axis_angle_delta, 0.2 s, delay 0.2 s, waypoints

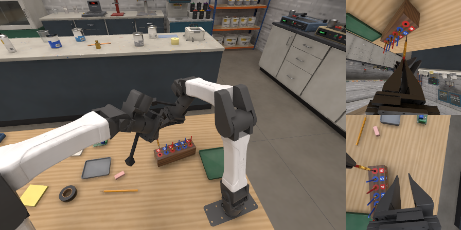R 429 -121 992, 6 54 -84, 97 16 17, 25. L 334 -88 1022, 39 -59 -71, 84 55 1, 4. Camera -80 -26 1503, 72 -23 -66, -31 -95 0

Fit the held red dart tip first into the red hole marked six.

right position: 2.3 1.2 1.4; rotation: -0.70 -0.57 -0.44 11.7
left position: -0.9 -0.1 -1.2; rotation: 0.63 0.70 0.34 2.7; gripper: 0.0
